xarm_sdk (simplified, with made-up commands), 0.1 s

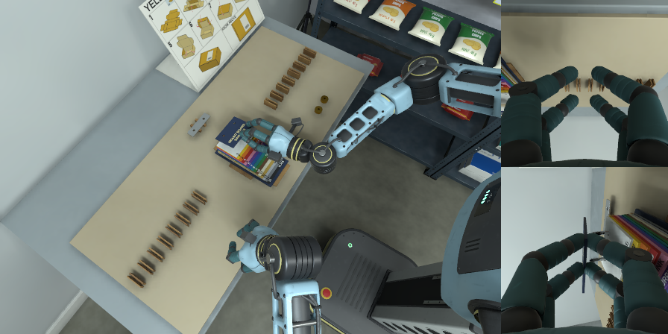R 631 -31 955, 98 7 -18, -18 0 -98, 0, tips 19 -5 130, 19 8 130, -19 6 130, -19 -7 130. L 467 236 990, 45 0 -89, 1 100 1, 13, tips 19 15 131, 19 -15 130, -19 -15 131, -19 14 131. Base. Camera 386 323 1674, 23 -34 -91, -84 -54 -1
right.set_servo_cartesian([631.2, -30.8, 955.2, -100.3, 0.5, -86.2])
right.set_gripper_position(0)
right.move_thumb(18.9, -5.0, 129.8)
right.move_index(18.6, 7.7, 130.1)
right.move_middle(-18.6, 6.1, 130.3)
right.move_ring(-18.6, -6.7, 129.7)
left.set_servo_cartesian([467.2, 235.7, 989.7, 179.5, 26.9, 179.2])
left.set_gripper_position(100)
left.move_thumb(18.7, 14.8, 130.6)
left.move_index(18.6, -14.6, 130.5)
left.move_middle(-18.6, -14.6, 130.9)
left.move_ring(-18.6, 14.3, 130.8)
base.move(0.0, 0.0, 0.0)

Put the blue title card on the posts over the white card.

right.set_servo_cartesian([631.6, -32.0, 955.6, -100.3, 0.5, -86.2])
right.move_thumb(18.8, 18.7, 114.1)
right.move_index(18.6, -28.4, 102.8)
right.move_middle(-18.6, -29.6, 102.2)
right.move_ring(-18.6, 27.3, 103.3)
left.set_servo_cartesian([467.1, 233.6, 990.0, 179.5, 26.9, 179.2])
left.set_gripper_position(101)
left.move_thumb(18.7, 14.9, 130.5)
left.move_index(18.6, -14.1, 130.4)
left.move_middle(-18.6, -14.0, 130.9)
left.move_ring(-18.6, 13.9, 130.7)
base.move(0.1, -0.1, 0.0)
